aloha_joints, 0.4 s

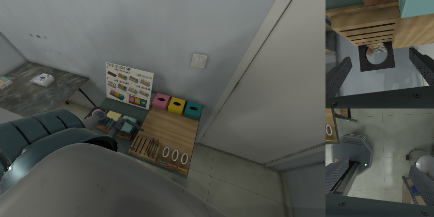R joints 105 69 -70 139 -60 107 -105, 352 -329 551, 0 0 -100, 0 -100 0, 128. L joints -30 41 9 98 108 -73 78, 293 332 93, 17 -86 -47, 98 19 0, 122. Torso joints 922. Base. Camera 115 38 838, 50 30 -81, 52 -86 0
[-0.529, 0.723, 0.151, 1.710, 1.882, -1.273, 1.355, 0.95, 1.833, 1.205, -1.225, 2.424, -1.045, 1.872, -1.825, 1.00, 0.922, 0.000, 0.000, 0.000]

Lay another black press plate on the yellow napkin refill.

[-0.455, 0.585, 0.076, 1.586, 1.984, -1.350, 1.212, 0.95, 1.833, 1.205, -1.225, 2.424, -1.045, 1.872, -1.824, 1.00, 0.922, 0.000, 0.000, 0.000]
